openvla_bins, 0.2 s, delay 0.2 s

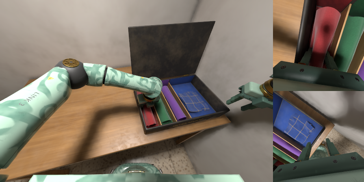R 461 64 418, 0 50 86, 86 43 -26, 49. L 58 87 570, -5 49 87, 97 -17 16, 42. Base. Head 0 50. Camera 529, 0 -64 -77

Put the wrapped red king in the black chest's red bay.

128 128 128 128 128 128 115 128 129 129 128 128 128 92 128 128 128 128 128
